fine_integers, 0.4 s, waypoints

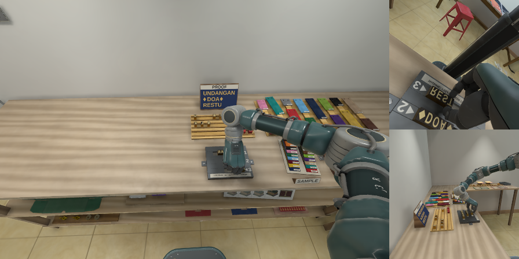R 414 -179 35, -2 0 -100, -100 2 2, 9, tips 16 29 124, 16 62 126, 7 45 63, -10 43 56, -22 42 51. Base. Camera 130 -8 652, 62 -3 -78, -5 -100 0
41421,-17878,3547,21927,-22301,-219,944,1573,2887,12415,1595,6178,12558,683,4484,6281,-1011,4338,5573,-2183,4173,5091,0,0,0

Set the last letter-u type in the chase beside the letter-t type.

41840,-17703,5892,21966,-22351,-231,1287,1579,2643,12414,1492,6670,12551,682,4383,6880,-1011,4138,6173,-2082,3973,5591,26,61,-5
